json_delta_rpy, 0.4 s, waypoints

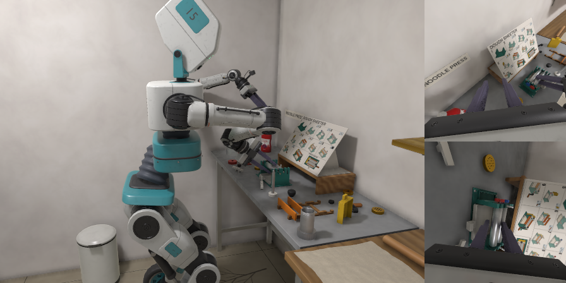R 474 51 66, 79 8 -61, 61 6 79, 35. L 533 313 293, 60 -37 -71, -52 -85 0, 40. Base. Camera 0 -1262 536, 15 96 -24, 99 -15 -1

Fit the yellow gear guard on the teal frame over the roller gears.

{"right": {"position": {"x": -1.1, "y": -0.9, "z": 1.8}, "rotation": {"roll": 0.0, "pitch": 0.1, "yaw": -0.1}}, "left": {"position": {"x": -0.2, "y": 0.3, "z": 0.0}}}
